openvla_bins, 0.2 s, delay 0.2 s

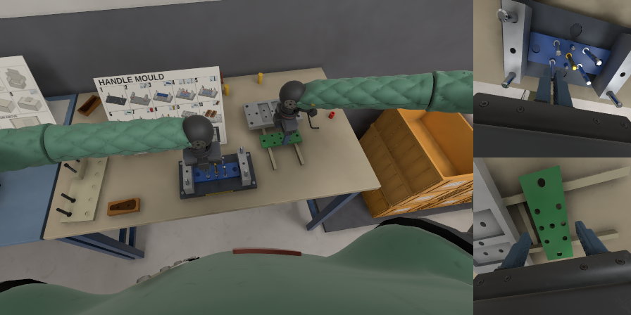R 177 -94 913, 0 49 87, 19 85 -48, 74. L -103 37 787, 0 50 87, 99 -13 8, 6. Base. Head -9 60. Camera 1655, 0 -50 -87

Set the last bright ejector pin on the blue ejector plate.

128 128 128 128 128 128 171 128 129 130 128 128 128 0 128 128 128 128 128
